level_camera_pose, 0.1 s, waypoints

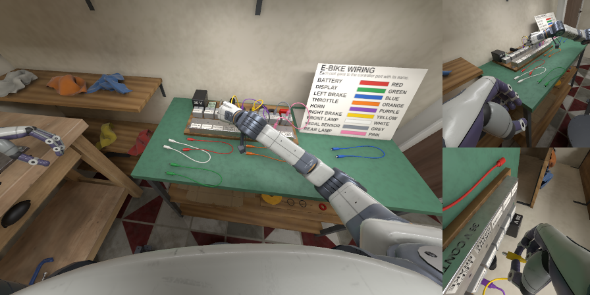R 42 424 527, 24 45 86, -96 0 27, 1, tips 17 35 106, 19 56 107, 6 45 63, -10 43 56, -22 42 51. L -495 355 241, 50 84 -22, -61 15 -78, 24, tips 15 -28 124, 21 -66 125, 4 -66 125, -12 -67 122, -27 -69 109. Base. Camera 538, 0 79 61, 100 0 0
R511606382524545586404500527001t500500500i500500500m500500500r500500500l500500500 L376589310550584478439515422024t500500500i500500500m500500500r500500500l500500500 B500500500

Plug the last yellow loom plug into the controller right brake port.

R511611382524544586404500527000t502512494i503488493m500499500r500499499l501499500 L376589310550584478440515421023i500500499m500501500
